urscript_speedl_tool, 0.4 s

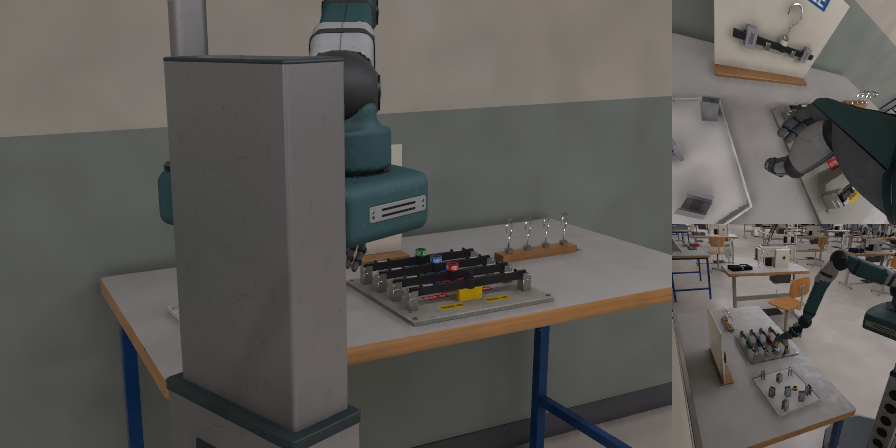R 15 500 1709, -23 97 9, 37 0 93, 38, tips 15 20 125, 21 73 125, 4 73 125. Base. Camera 593, 0 23 97, 100 1 0

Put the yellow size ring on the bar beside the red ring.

speedl(in_tool([0.168, -0.170, 0.065, 0.10, -0.07, -0.49]), a=5)
rq_move(153)
set_thumb([0.000, 0.000, 0.000])
set_index([0.000, 0.000, 0.000])
set_middle([0.000, 0.000, 0.000])
set_base([0.000, 0.000, 0.000])
